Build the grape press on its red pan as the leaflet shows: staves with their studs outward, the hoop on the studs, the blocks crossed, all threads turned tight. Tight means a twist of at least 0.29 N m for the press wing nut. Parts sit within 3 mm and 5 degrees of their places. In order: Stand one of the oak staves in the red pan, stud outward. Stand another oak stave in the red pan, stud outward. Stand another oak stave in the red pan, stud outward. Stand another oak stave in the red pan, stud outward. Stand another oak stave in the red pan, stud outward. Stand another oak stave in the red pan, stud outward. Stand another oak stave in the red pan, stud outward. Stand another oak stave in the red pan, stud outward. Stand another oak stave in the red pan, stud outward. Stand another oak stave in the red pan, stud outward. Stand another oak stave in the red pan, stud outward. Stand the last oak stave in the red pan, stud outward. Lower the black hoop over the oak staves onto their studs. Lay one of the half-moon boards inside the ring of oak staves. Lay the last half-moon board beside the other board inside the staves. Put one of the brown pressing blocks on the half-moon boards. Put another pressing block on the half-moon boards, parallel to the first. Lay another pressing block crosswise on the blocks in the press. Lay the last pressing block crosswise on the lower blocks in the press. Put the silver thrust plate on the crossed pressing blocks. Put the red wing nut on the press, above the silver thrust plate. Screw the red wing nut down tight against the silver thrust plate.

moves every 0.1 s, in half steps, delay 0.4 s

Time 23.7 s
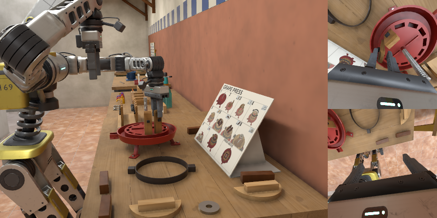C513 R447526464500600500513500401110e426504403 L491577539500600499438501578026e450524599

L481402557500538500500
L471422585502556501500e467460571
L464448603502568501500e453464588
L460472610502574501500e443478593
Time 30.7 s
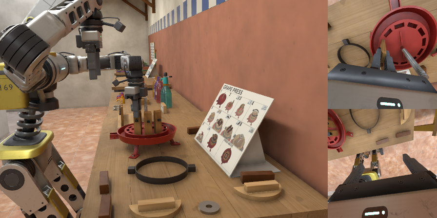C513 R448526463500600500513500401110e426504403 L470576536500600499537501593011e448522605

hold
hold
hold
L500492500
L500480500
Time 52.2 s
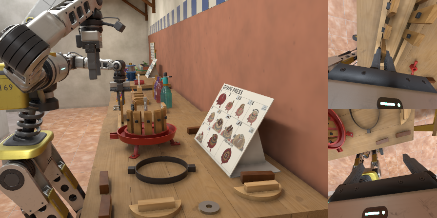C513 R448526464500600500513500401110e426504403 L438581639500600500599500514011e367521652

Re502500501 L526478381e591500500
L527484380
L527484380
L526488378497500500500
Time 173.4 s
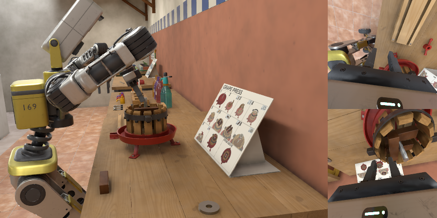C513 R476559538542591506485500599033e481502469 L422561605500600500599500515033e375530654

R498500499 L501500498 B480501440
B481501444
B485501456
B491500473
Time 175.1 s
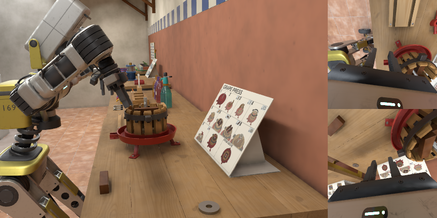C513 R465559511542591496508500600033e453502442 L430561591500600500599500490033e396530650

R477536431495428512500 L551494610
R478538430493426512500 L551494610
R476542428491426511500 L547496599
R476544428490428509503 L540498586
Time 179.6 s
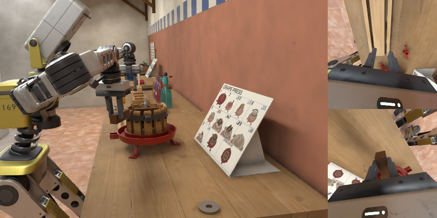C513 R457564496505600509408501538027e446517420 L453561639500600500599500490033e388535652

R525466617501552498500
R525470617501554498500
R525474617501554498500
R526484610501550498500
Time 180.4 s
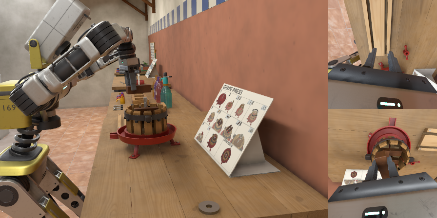C513 R466547546509600503461501592027e454497473 L453561639500600500599500490033e388536652

R503584503
R501574498
R501554498
R501534498
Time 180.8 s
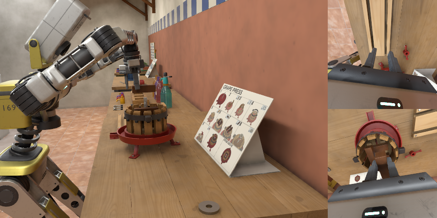C513 R469551561510599501485501599027e452499490 L453561639500600500599500490033e388536652

R500520500
hold
hold
hold
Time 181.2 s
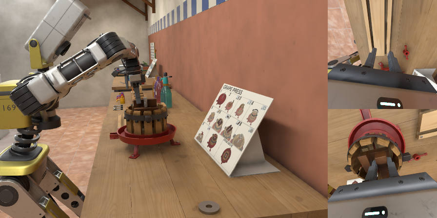C513 R470567562510599501485501599027e456505490 L453561639500600500599500490033e388536652

R501506496500502500500
R502514494502502501500
R502518494
R500514497
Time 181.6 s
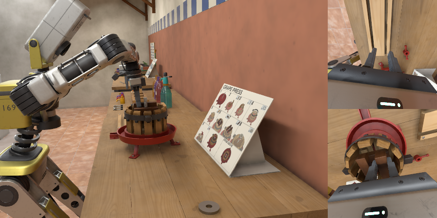C513 R470569562510599501485501599027e456506490 L453561639500600500599500490033e388536652

R500508500
hold
hold
R500502500500500500510
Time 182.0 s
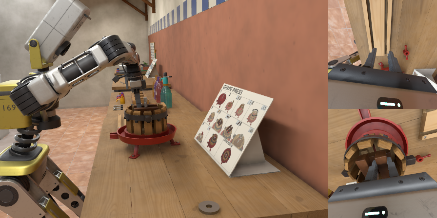C513 R470572561510600502486500599027e457507489 L453561639500600500599500490033e388536652

R500502500500500500506
R500500500
hold
R500492500
R500478500
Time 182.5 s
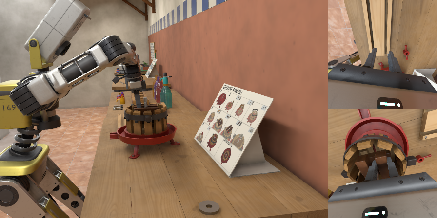C513 R470573561510599502486500599037e457507489 L453561639500600500599500490033e388536652

R500450500
R500420497
R503400484500500500503
R511394462
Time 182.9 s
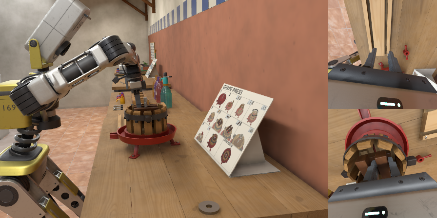C513 R470573561510599502486500599033e457507489 L453561639500600500599500490033e388536652

R518412432499500502504
R525446401
R530482382500500503504
R533510376499500504500e505506385
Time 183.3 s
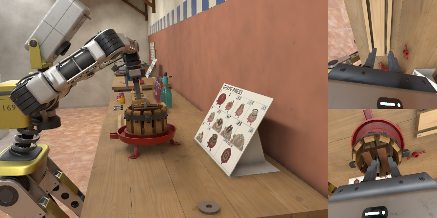C513 R470557560510599502486500599036e454501487 L453561639500600500599500490033e388536652

R531532378499500504504
R529544381
R530550382499500502504
R533552385497500503500
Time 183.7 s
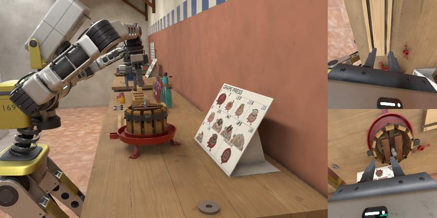C513 R474544544510600502486500599044e454497469 L453561639500600500599500490033e388536652

R537552387497500503504
R541554388499500504500
R545554389500500503504e478542432
R548554392499500502500e476536444
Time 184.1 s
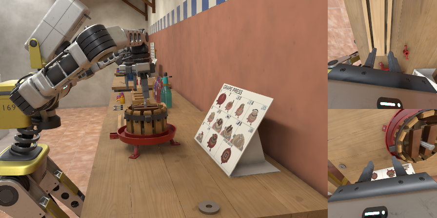C513 R482553514508600502486499599052e454503445 L453561639500600500599500490033e388535652

R551552394499500502504
R554552394
R557554394499500502504
R557554397499500502500
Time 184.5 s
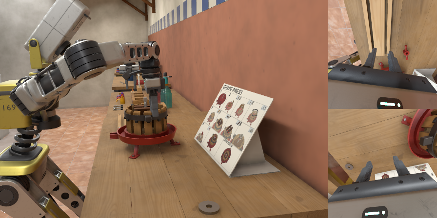C513 R491564490505600502486499599060e450512428 L453561639500600500599500490033e388536652

R560554399499500502504
R563554399499500502500
R562556401499500502503e518526510
R561562405499500502500e523526519
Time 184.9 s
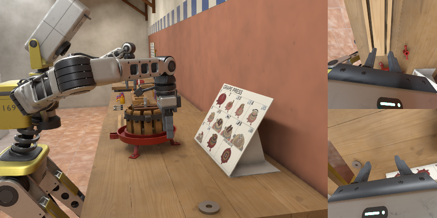C513 R503576467503600501486499599068e446521419 L453561639500600500599500490033e388536652

R556568414499500502503
R549574426
R536570447
R523558470
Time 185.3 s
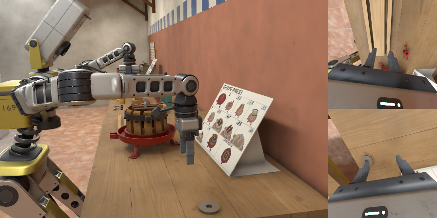C513 R516588445501600501486499599075e448528418 L453561639500600500599500490033e388536652

R512542489
R506526499
R504514501
hold
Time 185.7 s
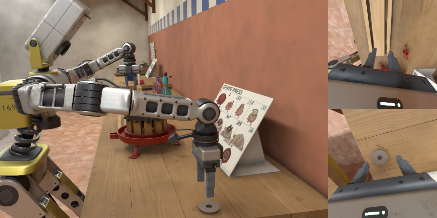C513 R526603428500600501486499599078e455536425 L453561639500600500599500490033e388535652

hold
R499500502
hold
hold
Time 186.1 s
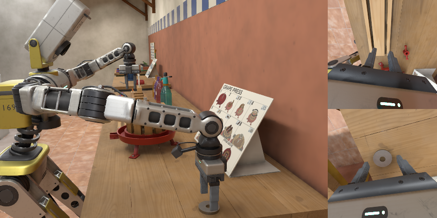C513 R527610427500600500486500599078e456540427 L453561639500600500599500490033e388535652

R500514500
R499526502
R499528502
R502520501500500500460
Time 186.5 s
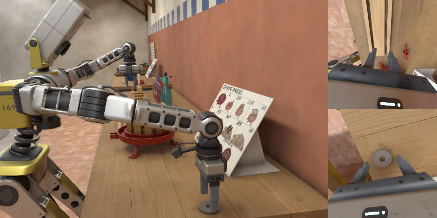C513 R527610427500600500486500599078e456540427 L453561639500600500599500490033e388535652

R500510500499500502460
R500502500499498502460
R500500500500500500490
R500498500500500500490
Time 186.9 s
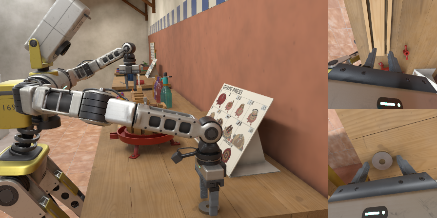C513 R527613427500600500486500599078e457542428 L453561639500600500599500490033e388535652

R500486500500500500490
R499466504
R493436515
R488412529
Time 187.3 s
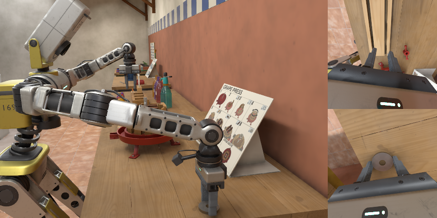C513 R527615427500600500485500599058e457543429 L453561639500600500599500490033e388535652

R480402556
R470406579
R463418594e485450493
R460428602e490452502
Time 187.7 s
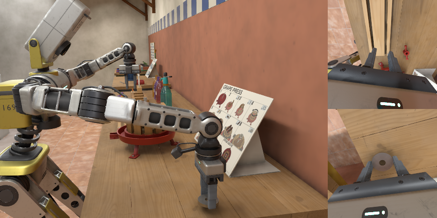C513 R527608428500600500485500599058e456539426 L453561639500600500599500490033e388535652

R459438609
R458446613
R457452615
R455456616
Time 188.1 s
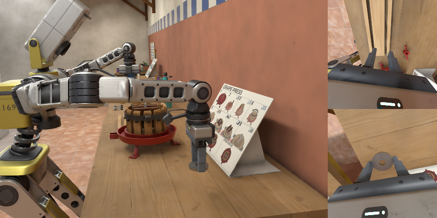C513 R521589444501600500485500599058e452528423 L453561639500600500599500490033e388535652

R455458619
R455462619e519466552
R454464618e518464559
R454464618e517468567
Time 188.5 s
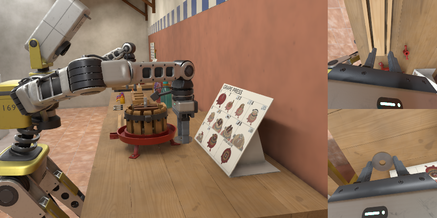C513 R512576467500600500485500599058e452521426 L453561639500600500599500490033e388536652

R457462618e517470574
R457462618
R454462618
R454464618
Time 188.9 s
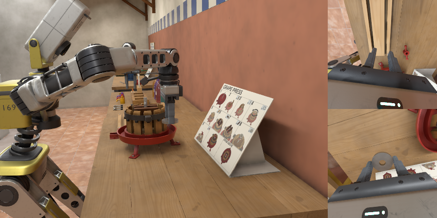C513 R502568493500600500485500599058e456514437 L453561639500600500599500490033e388535652

R455464619
R457466618
R458474610
R461486600
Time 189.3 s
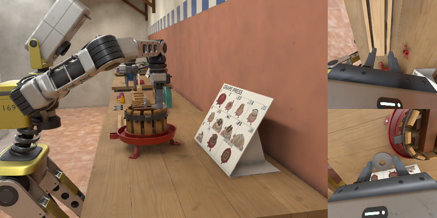C513 R492560518500600500485500599058e459507454 L453561639500600500599500490033e388536652

R471504575
R482518547
R492522522
R499516507
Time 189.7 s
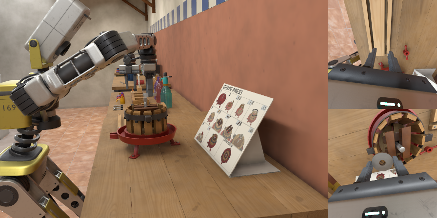C513 R482553543499600500485500599058e458504476 L453561639500600500599500490033e388536652

R500508500
R500502500
hold
hold
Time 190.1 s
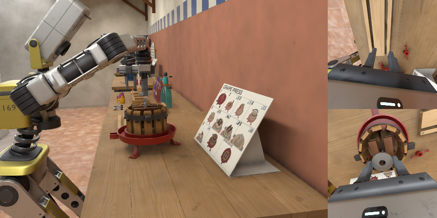C513 R477555555499600500485500599058e457505486 L453561639500600500599500490033e388536652

R500510500
R500520500
R501530498
R500534497
R498534499e503504497
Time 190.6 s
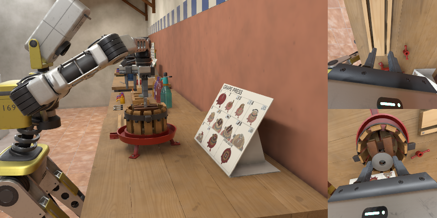C513 R478557555500600500485500599058e457506486 L453561639500600500599500490033e388536652

R500530500e503504500
R500522500
R500514500
R500506500
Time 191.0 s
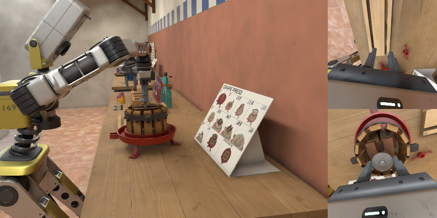C513 R478562555500600500485500599058e459508486 L453561639500600500599500490033e388536652

hold
hold
R500500500500500500511
hold
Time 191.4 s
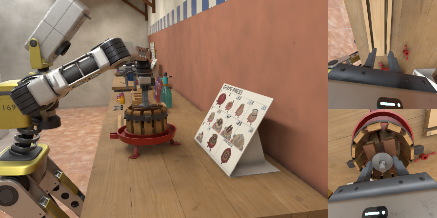C513 R478568555500600500485500599058e459509486 L453561639500600500599500490033e388535652

hold
hold
R500498500 L501500498
R500486500 L511506493500496500500
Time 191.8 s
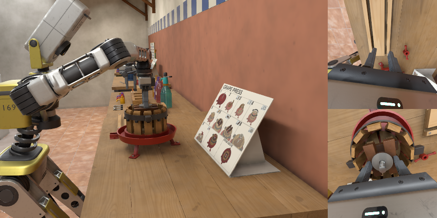C513 R478568555500600500485500599069e459509486 L453561639500600500599500490033e388535652

R500470500 L523512488500492500505
R500450500 L545524477500484500500
R498434496 L567536467500476500506
R491434474 L584548458500472500500
R481446448 L591556453500468500505e576500475
